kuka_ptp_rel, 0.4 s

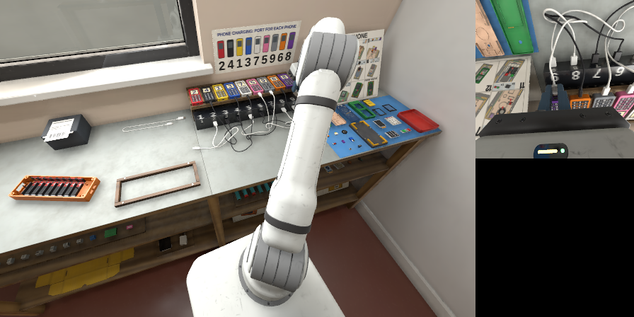R joints 40 39 68 9 60 -38, 612 -423 114, 26 -3 -97, 10 99 -1, 11. Torso joints 325. Base. Camera -6 120 572, 59 -25 -77, -39 -92 0

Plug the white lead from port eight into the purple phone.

PTP_REL {A1 -0.59, A2 1.31, A3 -2.31, A4 -0.23, A5 0.88, A6 0.82}
GRIP(0.0)
